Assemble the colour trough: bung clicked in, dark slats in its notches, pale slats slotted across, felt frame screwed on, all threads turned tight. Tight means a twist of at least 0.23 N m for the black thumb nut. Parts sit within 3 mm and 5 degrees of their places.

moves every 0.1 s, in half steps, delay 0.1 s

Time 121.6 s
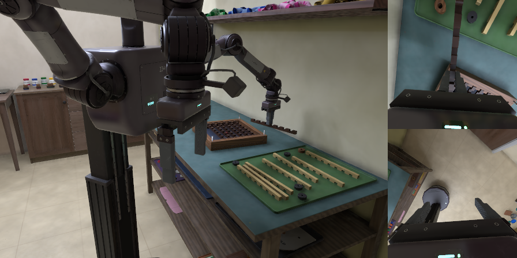C520 R498560360500600500456500410110e423482378 L605622607500600500423500436012e540515570

L428498521498506498500
L412500526498510500500
L404502530500514500500
L400504531500516500500e469466514
L400504533498518500500e471470510
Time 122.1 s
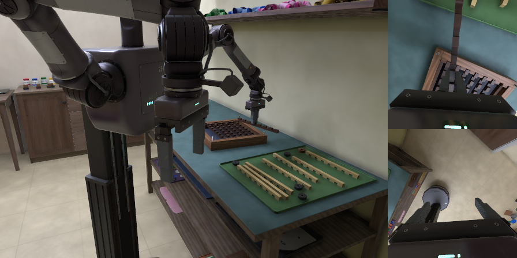C520 R497559361500600500456500410110e423482378 L583623614501600499418500443012e531506577

L398504533498516500500e473476510
L398504533498516500500
L398502533500516500500
L398502531500516500500
L398504531498518500500
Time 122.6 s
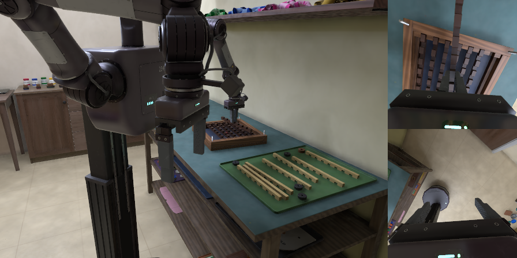C520 R497559361500600500456500410110e423482378 L555625624501600498410500457012e523499580

L400504533498516500500e487502511
L400506533498514500500e491506511
L406514530500512500500e491514517
L418524527500508500500e491522521
L445530516e495526522
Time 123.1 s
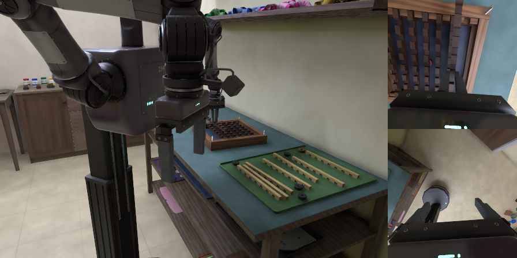C520 R497559361500600500456500410110e424482378 L529628633501600496405500469012e518499584

L473530508e499524516
L490518503
hold
hold
hold
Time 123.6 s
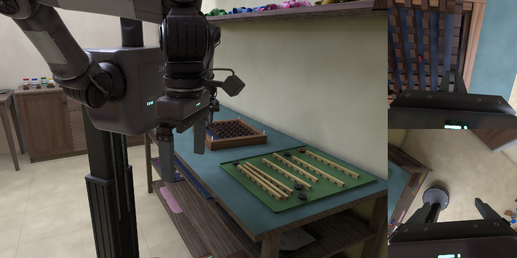C520 R497559361500600500456500410110e424482378 L524633635501600496405499470012e518504587

hold
hold
L498500500
L498500500
hold
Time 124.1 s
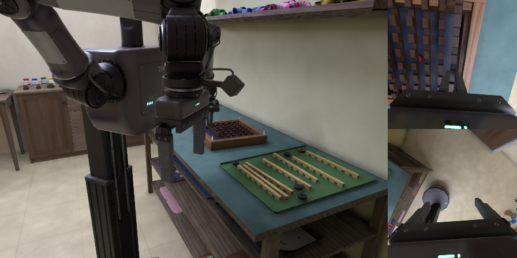C520 R497559361500600500456500410110e424482378 L523633635501600496405499470012e518504587

hold
L496498500
L496498502500500498500
L494498504
L494496504
L496498504
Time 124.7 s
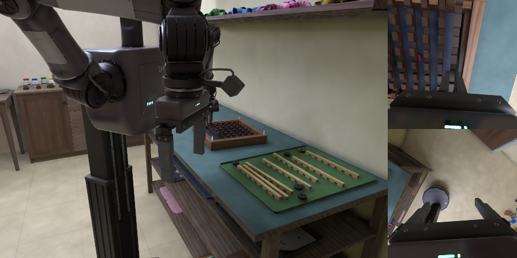C520 R497559361500600500456500410110e424482378 L523633636501600496405500470012e517505588

L496502502
L496506500
L498508498
L498510498
L496510498
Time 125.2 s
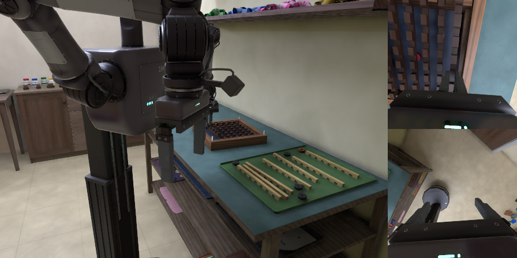C520 R497559361500600500456500410110e424482378 L523635636501600496405500470012e517506589

L496510500
L496510500
L496510502
L498510502
L498510500500500500500
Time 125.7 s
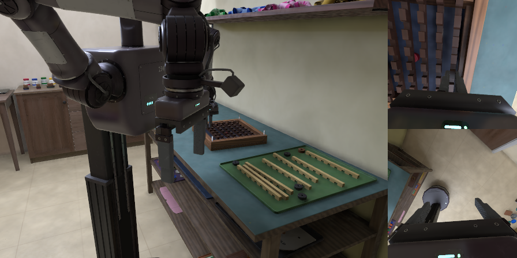C520 R497559361500600500456500410110e424482378 L522638636501600497405500470012e517508590

L498510498502500500500
L498510498502500500500
L498498500500500500500
hold
L498498502
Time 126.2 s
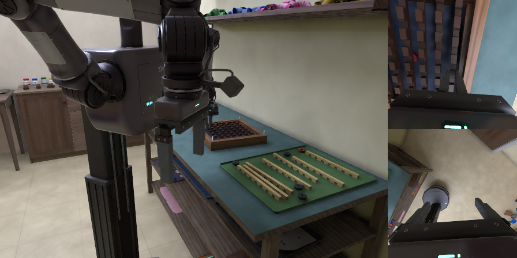C520 R497559360500600500456500410110e424482378 L522639636501600498405500470012e517509590

hold
hold
hold
L498486500
L498474500
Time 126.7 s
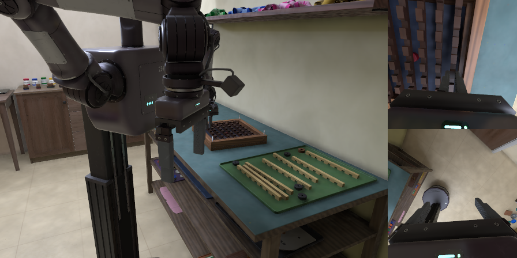C520 R497559361500600500456500410110e424482378 L522639636501600497405500470012e517509590

L498470500
L496474498
L496482498
hold
hold
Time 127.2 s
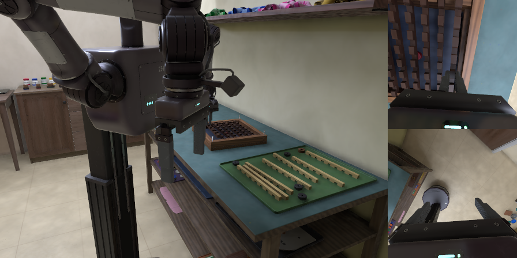C520 R497559361500600500456500410110e424482378 L522633636501600497405500470012e517504588

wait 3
L498498498
hold
hold
L498498500
hold
hold
L498498498496500498500
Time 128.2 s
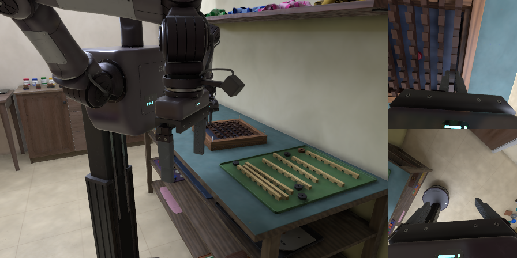C520 R497559361500600500456500410110e424482378 L522633636501600497405500470012e517504588

L498498496490500497500
L498498496486500495500
L498498496486500495500
L496502498492500497500
L496508500
